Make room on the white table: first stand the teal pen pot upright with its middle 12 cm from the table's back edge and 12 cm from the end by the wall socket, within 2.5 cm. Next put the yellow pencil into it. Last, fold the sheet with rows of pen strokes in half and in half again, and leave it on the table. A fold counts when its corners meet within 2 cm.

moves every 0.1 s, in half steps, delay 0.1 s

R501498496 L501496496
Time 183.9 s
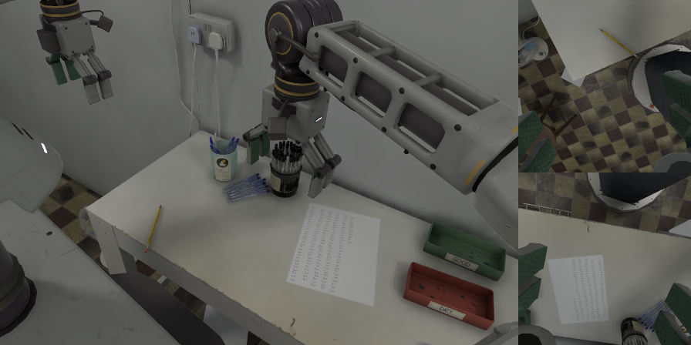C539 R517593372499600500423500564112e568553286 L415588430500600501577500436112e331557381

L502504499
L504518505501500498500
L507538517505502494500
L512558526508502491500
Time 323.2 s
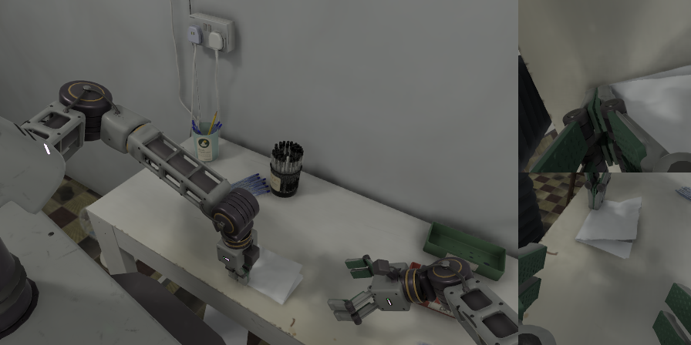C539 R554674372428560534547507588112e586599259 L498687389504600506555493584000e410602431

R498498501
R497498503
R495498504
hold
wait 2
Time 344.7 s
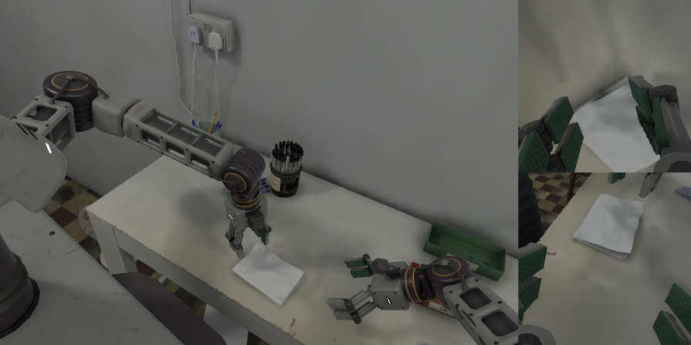C539 R554674372428560534547507588112e586599260 L503674404507600504580492559061e405597432

L509508489494468508500
L508510491495472506500
L505520494497480503500
L501528498499490502500
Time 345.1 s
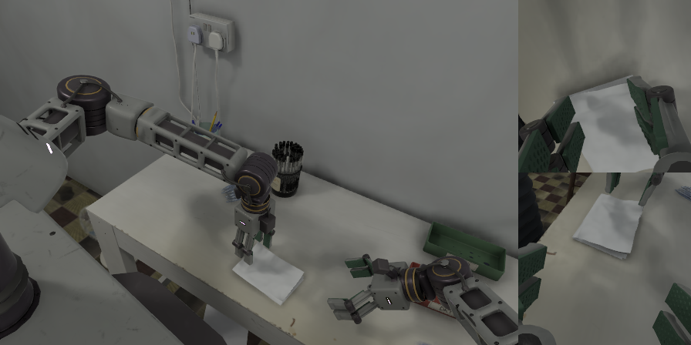C539 R554674372428560534547507588112e586599260 L506677402501600501565499576058e411599431

L500532500e514508498
L498532501
L498524501
L498518501
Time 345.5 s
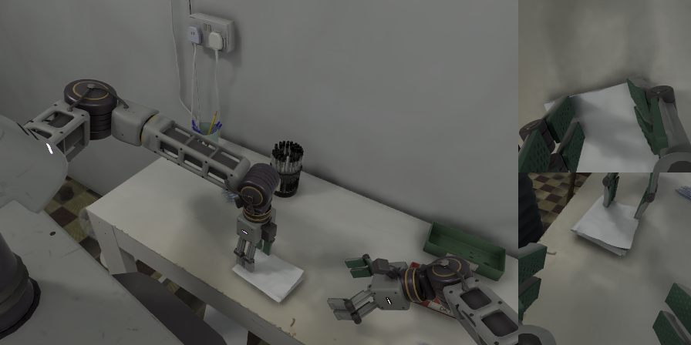C539 R554674372428560534547507588112e586599260 L506684402499600500563500578058e414601431

L498512501
L498508499
hold
hold
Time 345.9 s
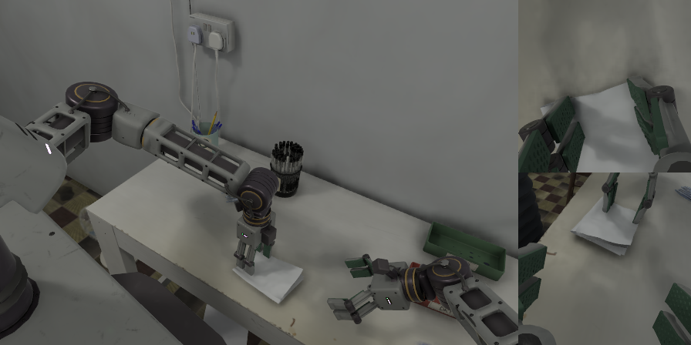C539 R554674372428560534547507588112e586599260 L507686402500600501563499578058e414602431

L498504501
hold
hold
L498504499500500500496
L498502499500500500492
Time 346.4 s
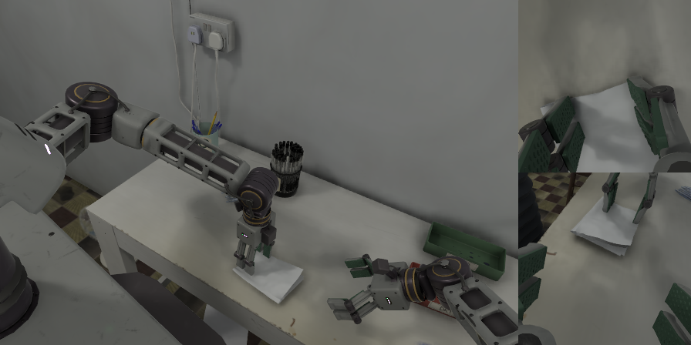C539 R554674372428560534547507588112e586599260 L507686402500600501563500578058e414603431

hold
hold
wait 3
L496504499500500500505
hold
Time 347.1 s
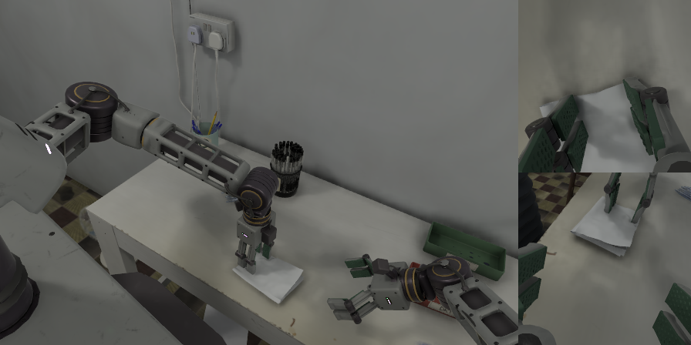C539 R554674372428560534547507588112e586599260 L507686402500600500563499578050e414602431

hold
hold
L496504499501500502505
hold
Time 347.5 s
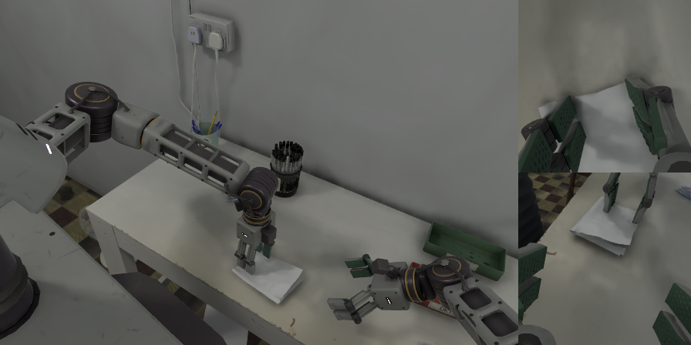C539 R554674372428560534547507588112e586599260 L507686402501600500563499578055e414603431

hold
hold
L495498497
L495492497
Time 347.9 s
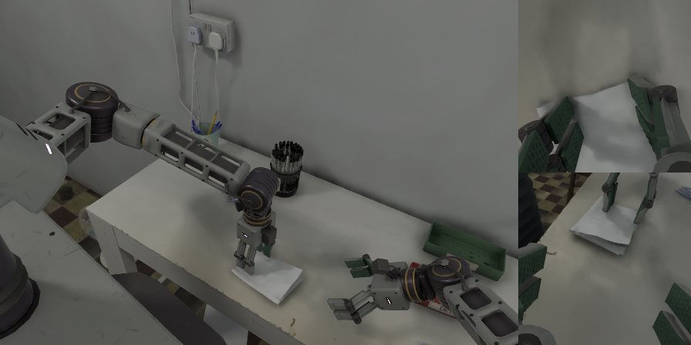C539 R554674372428560534547507588112e586599260 L507687402500600501563500578060e414603431

L496476499
L498458499
L496454499499506498500
L492460502501512498500
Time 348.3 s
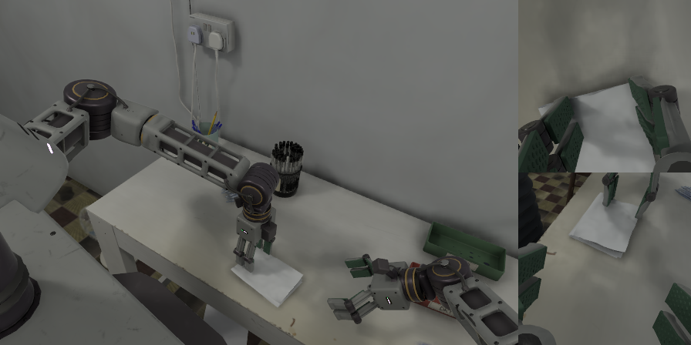C539 R554674372428560534547507588112e586599260 L507682402500600501563500578060e413601431

L491466505503518495505
L489478505504526493500
L486486508506532492508
L484488511506534492500
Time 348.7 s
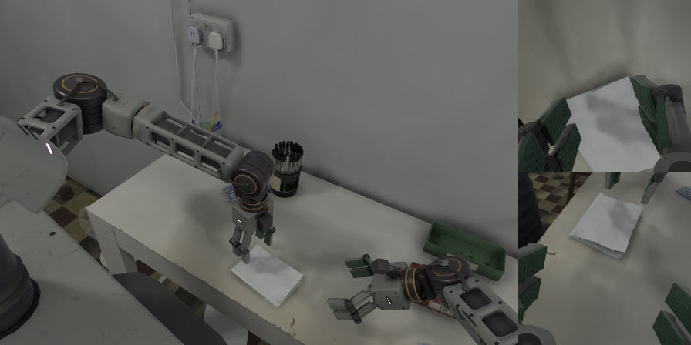C539 R554674372428560534547507588112e586599260 L505675403504600502573496568065e409598431

L484488511506534492505
L484490509505534490500
L484490509505534490505
L486492508505532490500
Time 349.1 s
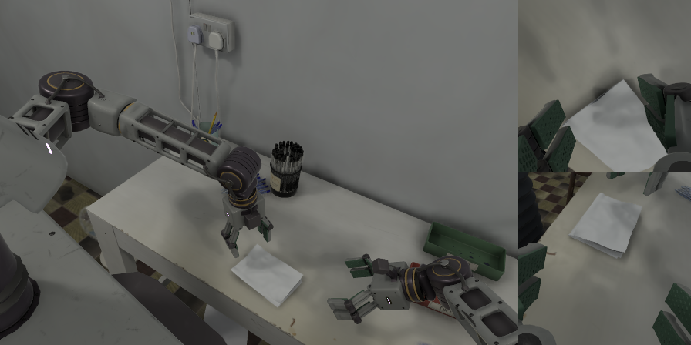C539 R554674372428560534547507588112e586599260 L502673405512599505588487546077e401597432

L488494508502532487504e462498499
L488498508500532485500
L488498510498532486504
L488502510497532484500
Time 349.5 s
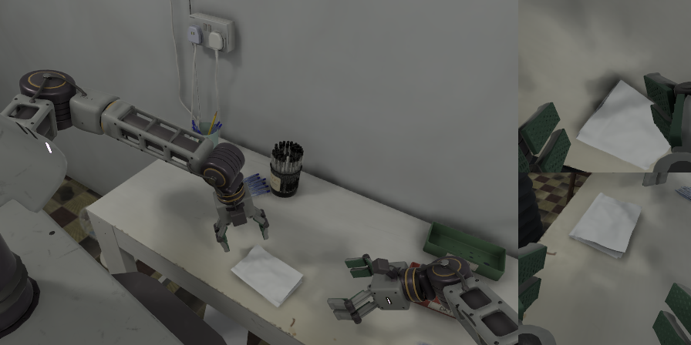C539 R554674372428560534547507588112e586599260 L499672407522597504595478522087e391597432

L488500510497532484504
L488500510497532484500
L488500508495532485504
L488502508497532484500
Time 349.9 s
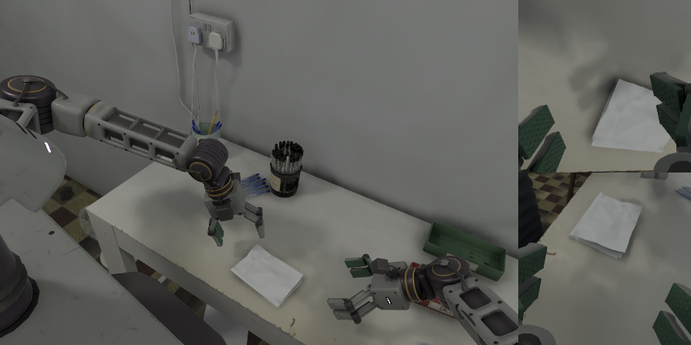C539 R554674372428560534547507588112e586599260 L497673410533594495594466499096e381600430

L488500510497532484504
L488500510497532484500
L488500510497534484504
L488500508497534484500
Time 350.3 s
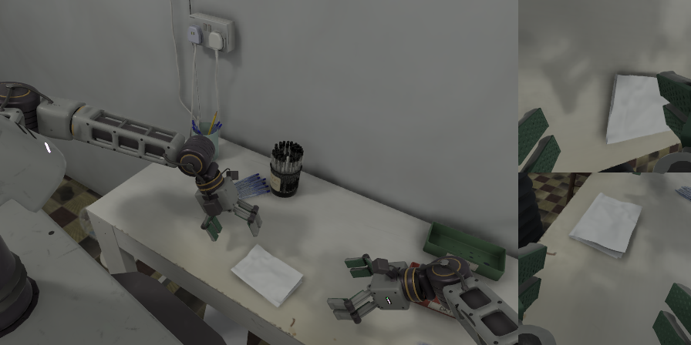C539 R554674372428560534547507588112e586599260 L495674412542589484586455477106e372603428

L488500508497532484500
L490500507498530486500
L492498507499524488500
L492500502498518492500
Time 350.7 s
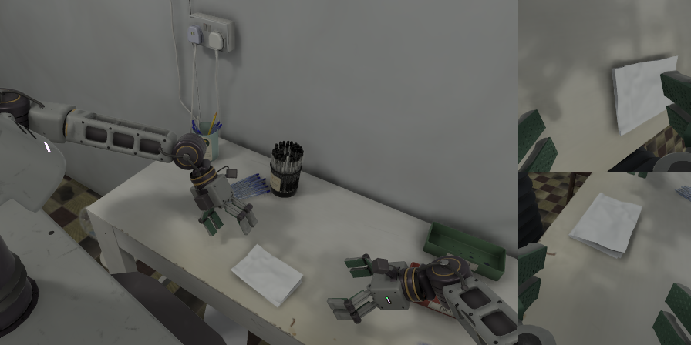C539 R554674372428560534547507588112e586599260 L492674414546584471572446458110e367605426

L496498501499510496500
hold
hold
hold
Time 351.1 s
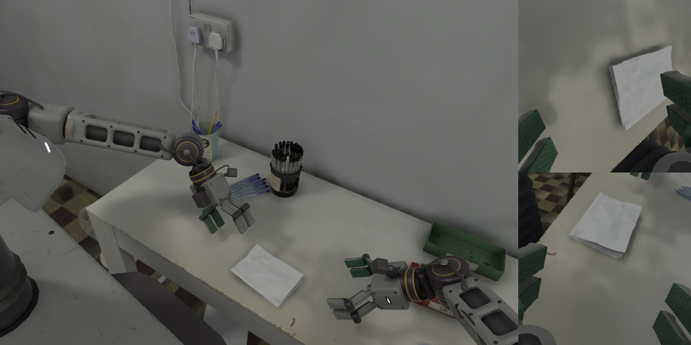C539 R554674372428560534547507588112e586599260 L492674415547582466566443452110e367606426

hold
hold
hold
hold
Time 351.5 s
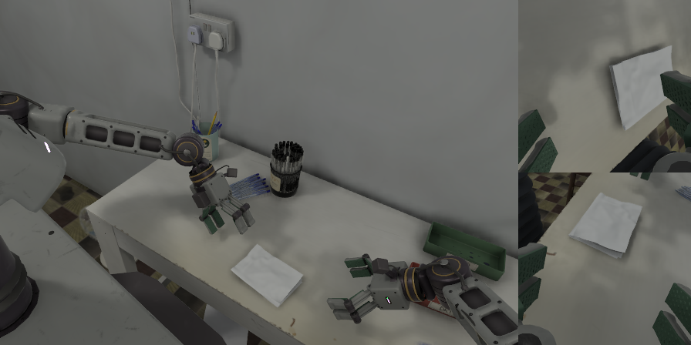C539 R554674372428560534547507588112e586599260 L492674415546582466567443452110e367606426

hold
hold
hold
hold
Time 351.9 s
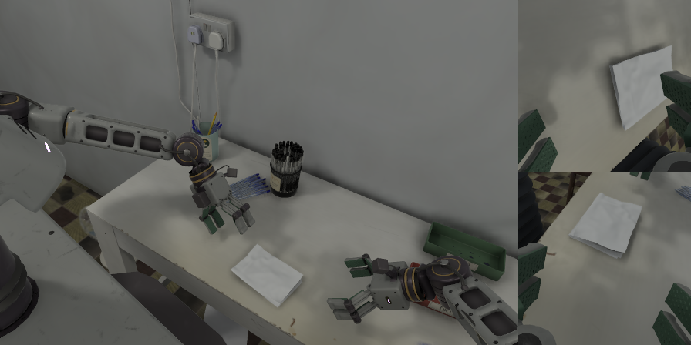C539 R554674372428560534547507588112e586599260 L492674415546582466567443452110e367606426

done
